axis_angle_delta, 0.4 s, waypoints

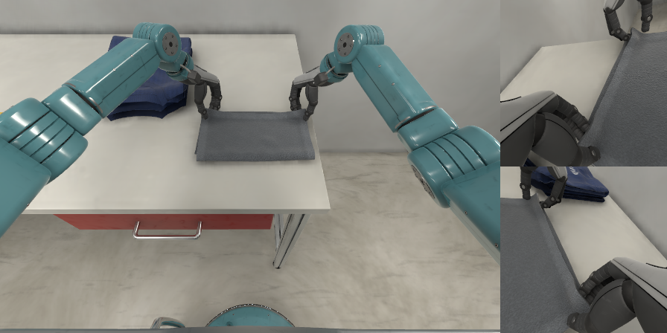R 645 -140 840, -24 1 -97, 83 51 -21, 20, tips 15 29 124, 21 64 125, 4 65 125. L 651 113 839, -25 -1 -97, -83 52 21, 20, tips 15 -29 125, 21 -64 125, 4 -64 125. Base. Head 0 56. Camera 160 0 1298, 56 0 -83, 0 -100 0

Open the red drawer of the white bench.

right position: 0.9 0.0 -0.1; rotation: -0.09 -0.79 -0.60 4.6; gripper: 2.3; thumb: 0.0 -0.2 0.0; index: 0.0 0.0 0.0; middle: 0.0 0.2 0.0
left position: 0.8 0.1 0.0; rotation: 0.19 -0.75 0.63 5.0; gripper: 2.4; thumb: 0.0 0.2 0.0; index: 0.0 -0.2 0.0; middle: 0.0 -0.2 0.0
base: -0.1 0.0 0.0
